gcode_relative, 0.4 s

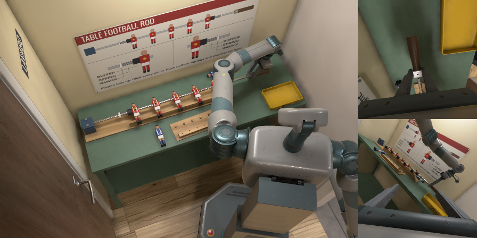R 344 -102 113, 60 79 -12, 73 -48 48, 128. L 703 99 80, -9 25 -96, -89 -46 -4, 32. Base. Camera -530 317 1791, 46 8 -89, 15 -99 -1

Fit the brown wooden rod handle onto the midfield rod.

T1 G91 G1 X0.0 Y0.3 Z0.0
T2 G91 G1 X-4.9 Y10.3 Z0.6 A0.0 B0.0 C0.0 S22.4
